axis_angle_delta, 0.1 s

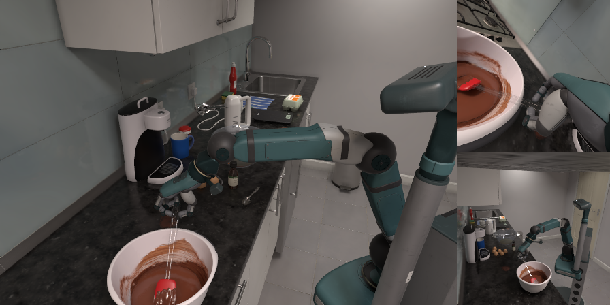R 316 549 143, 3 6 -100, 44 89 7, 7, tips 18 31 107, 18 61 108, 6 46 62. Camera -326 700 675, 80 -38 -47, -43 -90 1

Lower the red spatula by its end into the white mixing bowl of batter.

position: 0.0 0.0 0.0; gripper: 0.4; thumb: 0.0 0.1 0.0; index: 0.0 -0.2 -0.1; middle: 0.0 0.0 0.0
